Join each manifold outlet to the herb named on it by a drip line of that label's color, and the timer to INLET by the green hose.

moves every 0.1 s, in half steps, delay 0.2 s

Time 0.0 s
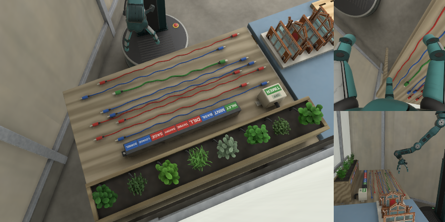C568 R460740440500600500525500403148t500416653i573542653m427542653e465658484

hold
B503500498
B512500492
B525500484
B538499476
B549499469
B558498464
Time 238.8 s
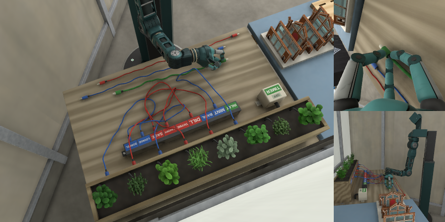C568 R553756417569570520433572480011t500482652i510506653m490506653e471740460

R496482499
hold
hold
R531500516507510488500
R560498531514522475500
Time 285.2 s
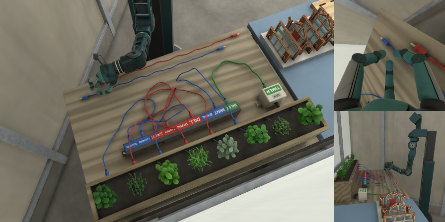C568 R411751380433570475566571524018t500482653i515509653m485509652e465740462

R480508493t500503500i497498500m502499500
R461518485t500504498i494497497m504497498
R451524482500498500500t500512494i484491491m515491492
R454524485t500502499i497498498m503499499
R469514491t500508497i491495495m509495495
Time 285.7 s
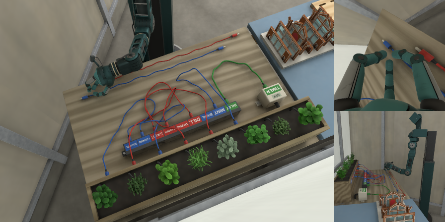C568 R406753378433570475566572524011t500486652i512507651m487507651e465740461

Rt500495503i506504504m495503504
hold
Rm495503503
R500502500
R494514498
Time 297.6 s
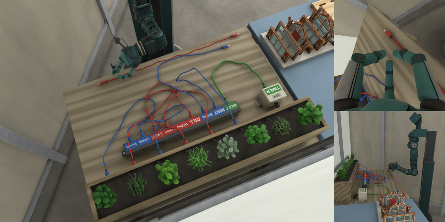C568 R433749398435570470564572528018t500483652i515509653m485509652e462740480

R490504503
R500500500
hold
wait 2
R482510494i498499499
R464520488t500508497i488493494m511494495
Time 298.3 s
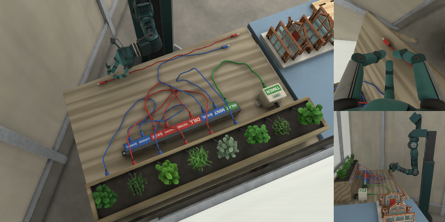C568 R429751400434570472564572526018t500483652i515509653m485509652e462740482

R455526483t500502500i498499500m501499500
R458524483t500507497i491495496m509495496
R473516489t500516491i481489487m519489487
Rt500502499i497498499m502499499
Rt500494504i507504504m494504504
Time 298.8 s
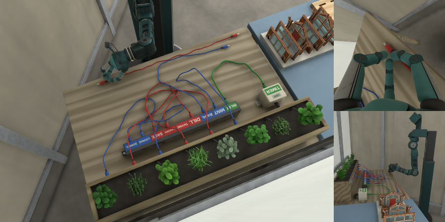C568 R421755396434570472564572526007t500487651i509505651m490506650e465740482

hold
hold
hold
R492514497502500501500
R486526495
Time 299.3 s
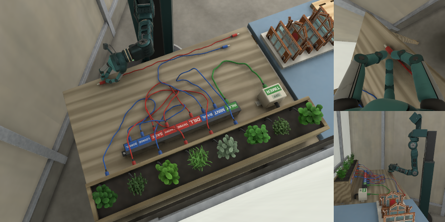C568 R419756396434570472564572526011t500486653i512507652m488507652e465740482

R489526494
R495518496
hold
hold
Ri497498500m503498500
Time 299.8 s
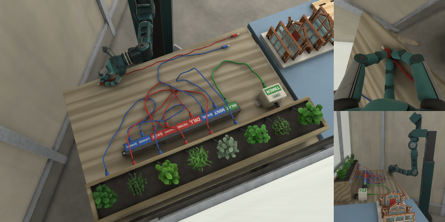C568 R417760395433569472564572527012t500485653i512507652m488507652e465740481

Ri483490492m517490492
hold
Ri487493493m514493493
Rm513494493
Rm513494493
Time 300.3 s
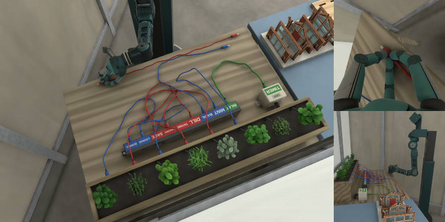C568 R418761395433569472564572527007t500485653i509505652m491505652e465740481

Rm513494493
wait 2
R502486501
R503468502
R509446504
R514438505
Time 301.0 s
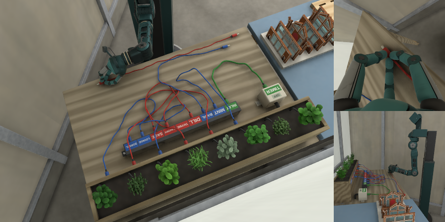C568 R418759395433569472564572527007t500485653i509505652m491505652e465740482

R512456504
hold
hold
hold
R519486479490488507500
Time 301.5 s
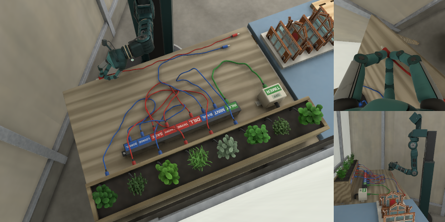C568 R420749396434569472564572527007t500485653i509505652m491505652e465740480

R538472461479476514500
R547464448473468519500
R547464448473466519500
R547466448473464519500
R546466450471462521500
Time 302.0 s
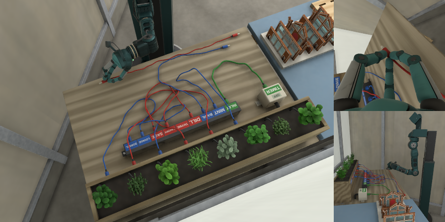C568 R426744389433560456554580526007t500485653i509505652m491505652e464740483

R544466448473462519500
R546468450474460518500
R550468450476458515500
R555472451481454515500
R562476455486452512500
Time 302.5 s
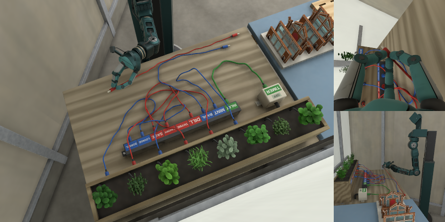C568 R440734374447532421530594518007t500485653i509505652m491505652e462739486

R569484459493452510500
R578486464499450504500
R582488465506450502500
R586486463510452500500
R589486462514454498500
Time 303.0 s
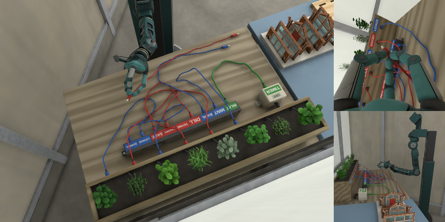C568 R458729363482523404514597521007t500485653i509505652m491505652e464739487

R589492462516456499500
R588500467518458499500
R584520476523460500500
R578542484530464500500
R570564493537468501500
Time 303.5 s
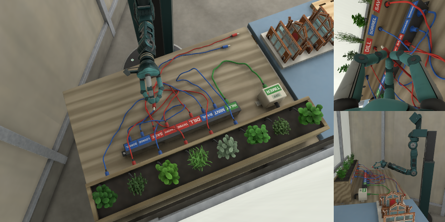C568 R479728354516534407504594535007t500485653i509505652m491505652e465740478

R561574499539472502500
R548574499537480501500
R536566495532486501500
R526556492522492501500
R517542491514496501500
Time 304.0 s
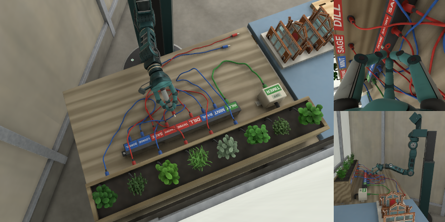C568 R497746353538561431490577563007t500485653i509505652m491505652e466741469

R509524492507498500500
hold
hold
hold
R502500497495502496500
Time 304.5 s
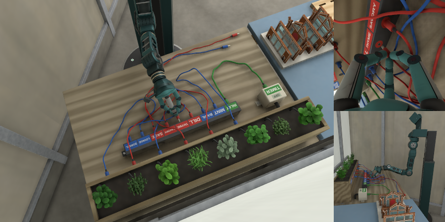C568 R500754351539568438488571569007t500485653i509505652m491505652e467740464

R505500494492502497500
R506500489494502498500
R505498486
R505498484
R505500484
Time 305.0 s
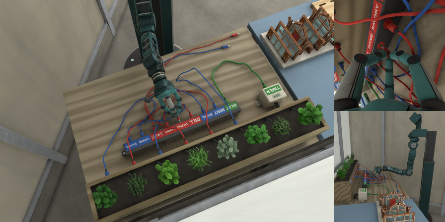C568 R501754350540565435490574567007t500485653i509505652m491505652e467740464

R504500488
hold
hold
R503500492
hold
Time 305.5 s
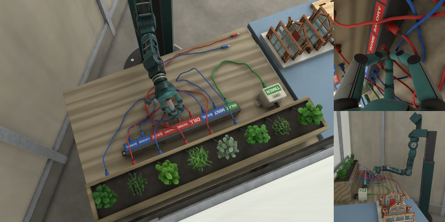C568 R502754348540565435490573567007t500485653i509505652m491505652e467740461

hold
R505500486
R507500480
R510500477
R510498477
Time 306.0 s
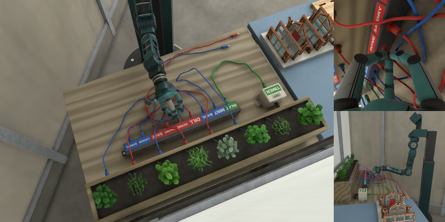C568 R502754348540565435490573567007t500485653i509505652m491505652e467740461

R511498473
R512498471
R511500473
R506498482
R504498491
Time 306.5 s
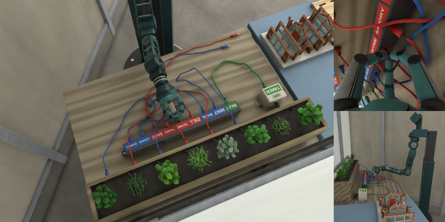C568 R503754346540566436489573568007t500485653i509505652m491505652e468740458

R499498502
R498500506
R495500506
hold
R496500505
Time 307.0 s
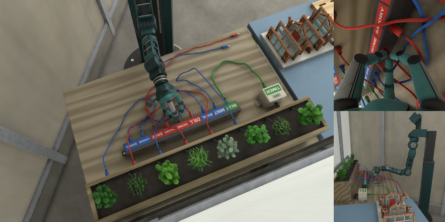C568 R503754346540565435490573567006t500485653i509505652m491505652e467740460

hold
R498500503500500500500i489494494
hold
hold
R500500497i505503500m495503500
R503500492t500498500i509505500m492505500
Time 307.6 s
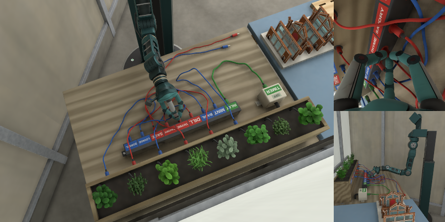C568 R503754346540564435490574567006t500485653i508504652m492505652e467740460

R501494496i510506500m491505500
R498488506i507504501
R491472521i502501501m499501501
R490452533i499499500m501499500
R492426537498498496500i498499500
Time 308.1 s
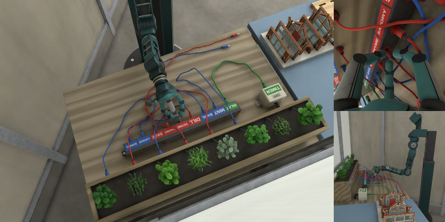C568 R503753346540565435490574567020t500483653i516509652m483510652e467740460

R500406533495496486500
R516390522490492467500
R532384511487488445500
R543386516488482430500
R548394526493478424500
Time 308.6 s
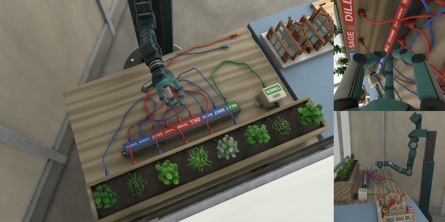C568 R503733354548558434496577564018t500483653i515509652m484509652e467740463

R549414538502474421500
R549436545512474421500
R543454546521472423500
R537462544524472425500
R529464537527474428500
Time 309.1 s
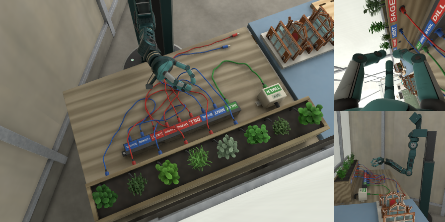C568 R515707361583512445533567566018t500483653i515509652m484509652e466740464

R523468535532474429500
R519470532533472430500
R514472531533472430500
R511474528535470428500
R507474528533470430500
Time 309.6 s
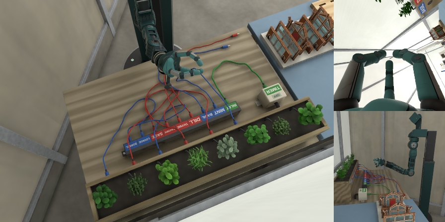C568 R523697372587467463544520587018t500483653i515509652m484509652e466741469

R503476525533470430500
R500480523534470433500
R499484522533470434500
R496486522529472439500
R494490521527470438500
